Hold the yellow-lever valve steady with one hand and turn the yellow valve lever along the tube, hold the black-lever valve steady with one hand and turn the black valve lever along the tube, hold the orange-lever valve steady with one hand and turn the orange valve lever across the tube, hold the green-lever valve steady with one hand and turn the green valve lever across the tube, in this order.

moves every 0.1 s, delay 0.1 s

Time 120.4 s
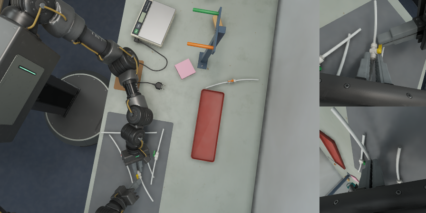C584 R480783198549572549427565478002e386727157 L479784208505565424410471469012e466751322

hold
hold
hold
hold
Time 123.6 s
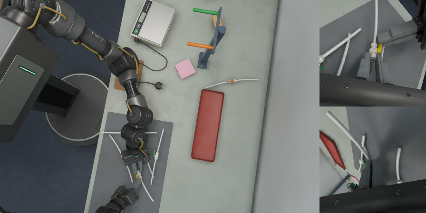C584 R481783198549572549427565478002e386727157 L479784208505565424410471469012e466751322

hold
hold
R500500500500499500510
R500500500500499500508
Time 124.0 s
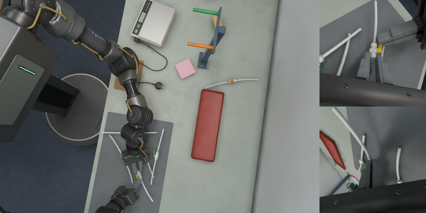C584 R481783198549572549427565478002e386727157 L479784208505565424410471469013e466751322

hold
hold
hold
R499498499
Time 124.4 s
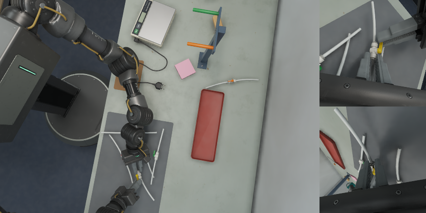C584 R481783198549572549427565478010e386726157 L479784208505565424409471469013e466751323

R498495497
R496491493
R495488491500500500535
R494486487 L498500500500501498500
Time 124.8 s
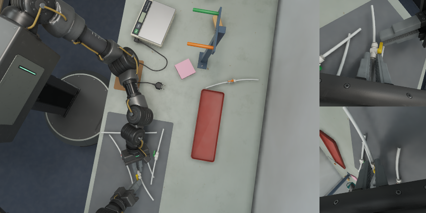C584 R480782197549572549427565478010e386726156 L479784208505565424409471469012e466751323

R493487483 L497501500499502496500
R493489478 L495504499498504492500
R493492476 L493506499497506488500
R494495478 L491509499497507486500
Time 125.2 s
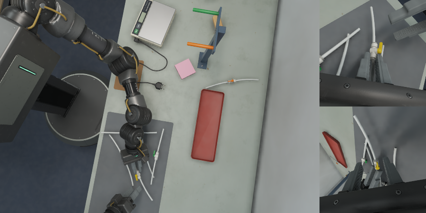C584 R477777190549572549427565478045e383722152 L478785208506564424407475472012e465752324

R494498482 L491511499497507486500
R495499489 L493512499497506488500
R496500494 L495510499497505491500
L497506500498503495500e495505504
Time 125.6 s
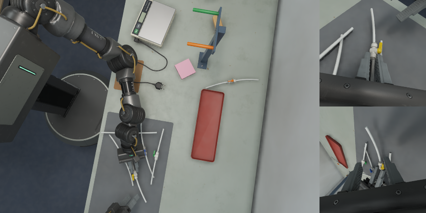C584 R475775183549572549427565478045e380720150 L475789207510560421402492481012e464754327

R499500500
hold
hold
hold
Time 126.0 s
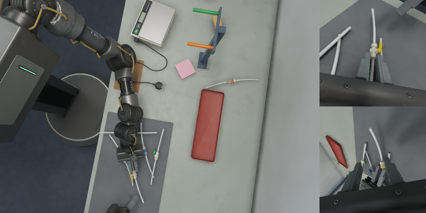C584 R475775183549572549427565478045e380720150 L474790207511558419401496484012e462755328

hold
hold
hold
hold
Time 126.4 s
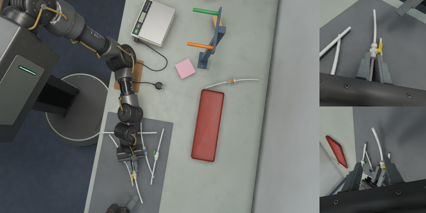C584 R475775183549572549427565478045e380720150 L474790207511558419401496484012e462755328

hold
hold
hold
hold
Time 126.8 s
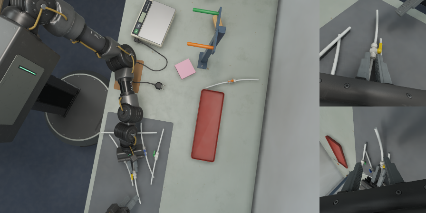C584 R475775183549572549427565478045e380720150 L474790207511558419401496484012e462755328

hold
hold
hold
hold
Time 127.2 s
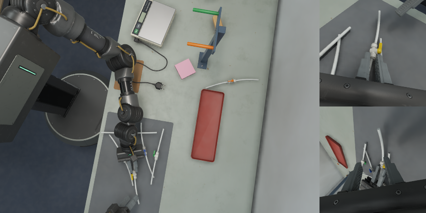C584 R475775183549572549427565478045e380720150 L474790207511558419401496484012e462755328

hold
hold
hold
hold
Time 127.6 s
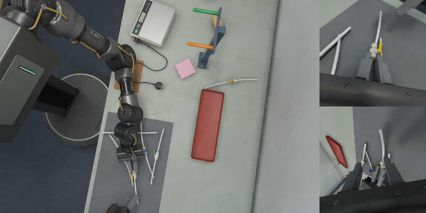C584 R475775183549572549427565478045e380720150 L474790207511558419401496484012e462755328

hold
hold
hold
hold
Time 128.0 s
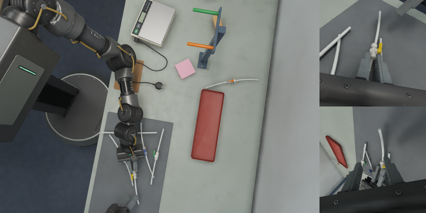C584 R475775183549572549427565478045e380720150 L474790207511558419401496484012e462755328

hold
hold
hold
hold
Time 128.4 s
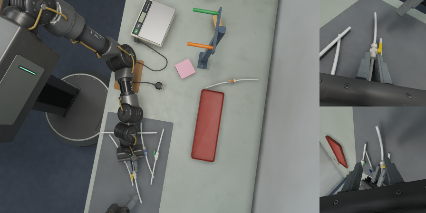C584 R475775183549572549427565478045e380720150 L474790207511558419401496484012e462755328

hold
hold
hold
hold
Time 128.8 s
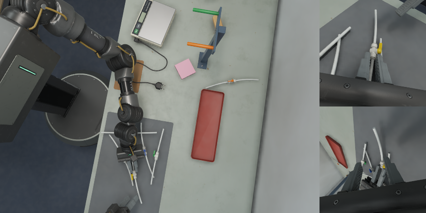C584 R475775183549572549427565478045e380720150 L474790207511558419401496484012e462755328

hold
hold
hold
hold
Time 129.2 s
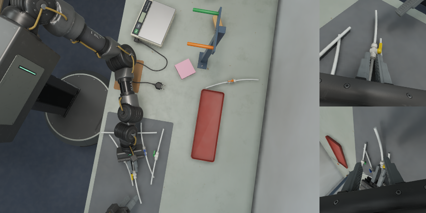C584 R475775183549572549427565478045e380720150 L474790207511558419401496484012e462755328

hold
hold
hold
hold
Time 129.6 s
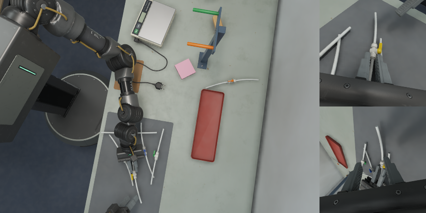C584 R475775183549572549427565478045e380720150 L474790207511558419401496484012e462755328

hold
hold
hold
hold
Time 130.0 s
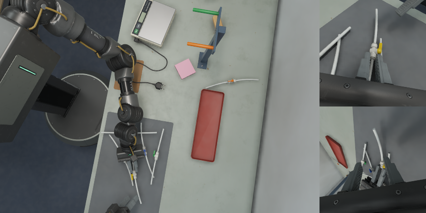C584 R475775183549572549427565478045e380720150 L474790207511558419401496484012e462755328

hold
hold
hold
hold
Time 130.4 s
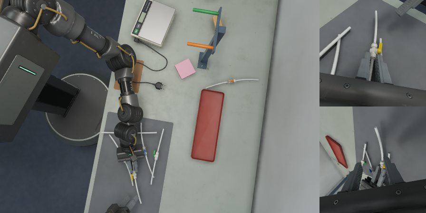C584 R475775183549572549427565478045e380720150 L474790207511558419401496484012e462755328

hold
hold
hold
hold
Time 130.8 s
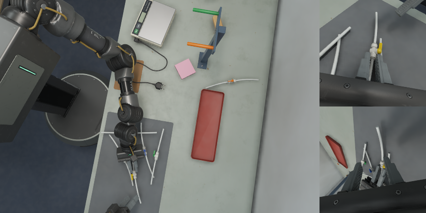C584 R475775183549572549427565478045e380720150 L474790207511558419401496484012e462755328

hold
hold
hold
hold
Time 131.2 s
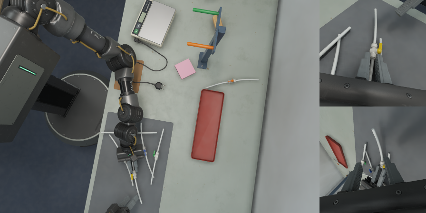C584 R475775183549572549427565478045e380720150 L474790207511558419401496484012e462755328

hold
hold
hold
hold
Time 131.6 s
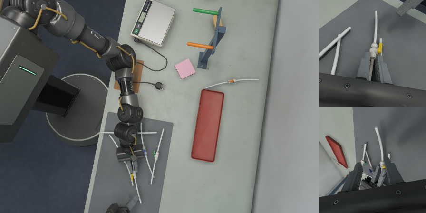C584 R475775183549572549427565478045e380720150 L474790207511558419401496484012e462755328

hold
hold
hold
hold
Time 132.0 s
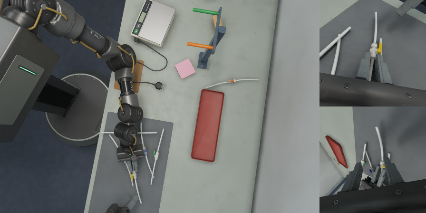C584 R475775183549572549427565478045e380720150 L474790207511558419401496484012e462755328

hold
hold
hold
hold
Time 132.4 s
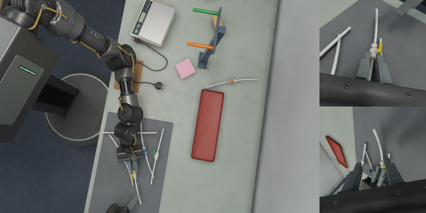C584 R475775183549572549427565478045e380720150 L474790207511558419401496484012e462755328

hold
hold
hold
hold
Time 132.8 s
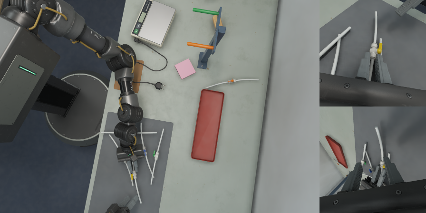C584 R475775183549572549427565478045e380720150 L474790207511558419401496484012e462755328

hold
hold
hold
hold
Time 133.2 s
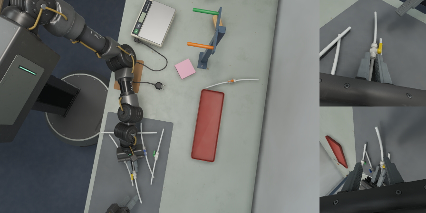C584 R475775183549572549427565478045e380720150 L474790207511558419401496484012e462755328

hold
hold
hold
hold
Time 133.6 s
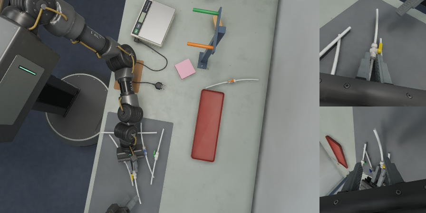C584 R475775183549572549427565478045e380720150 L474790207511558419401496484012e462755328

hold
hold
hold
hold
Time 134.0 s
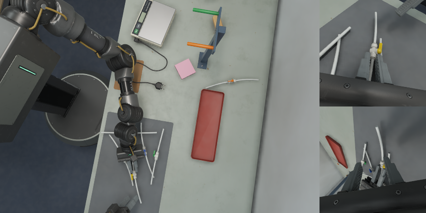C584 R475775183549572549427565478045e380720150 L474790207511558419401496484012e462755328

hold
hold
hold
hold
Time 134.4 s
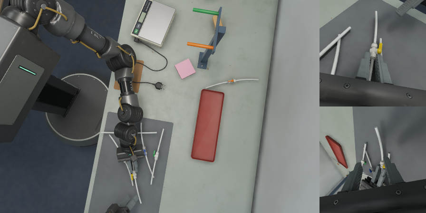C584 R475775183549572549427565478045e380720150 L474790207511558419401496484012e462755328

hold
hold
hold
hold
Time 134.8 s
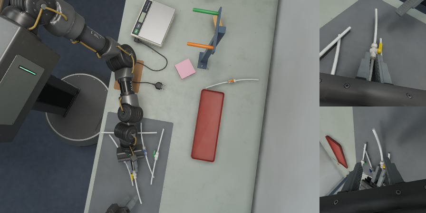C584 R475775183549572549427565478045e380720150 L474790207511558419401496484012e462755328

hold
hold
hold
hold
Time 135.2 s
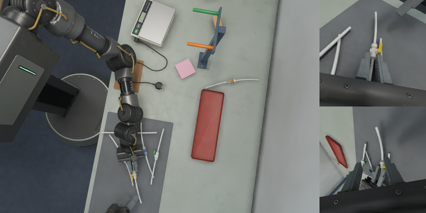C584 R475775183549572549427565478045e380720150 L474790207511558419401496484012e462755328

hold
hold
hold
hold
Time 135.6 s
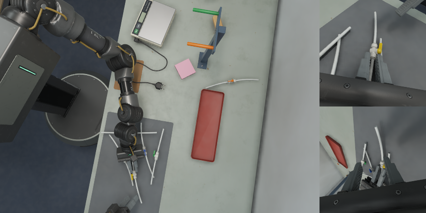C584 R475775183549572549427565478045e380720150 L474790207511558419401496484012e462755328

hold
hold
hold
L499501500500501499500
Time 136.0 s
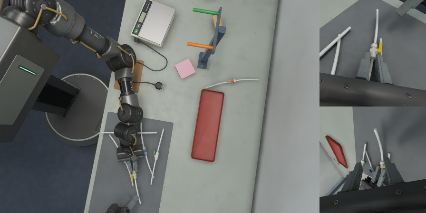C584 R475775183549572549427565478045e380720150 L474790207511558419401496484012e462755328

L499503501
L499504501500501499500
L499504501500501499510
L500502500500501499505
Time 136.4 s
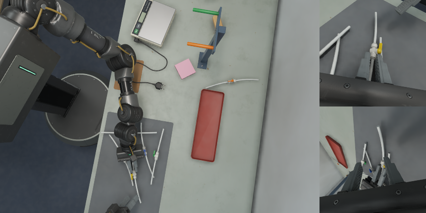C584 R475775183549572549427565478045e380720150 L474791207511558419401497485012e462755328

hold
hold
hold
hold
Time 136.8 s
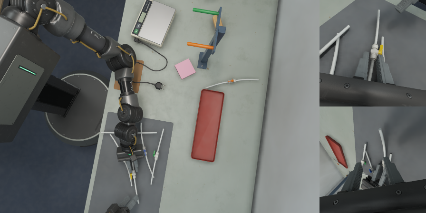C584 R475775183549572549427565478045e380720150 L474792207510558419401498486017e462755328

L500499501
L499496503
L499491505
L499485507
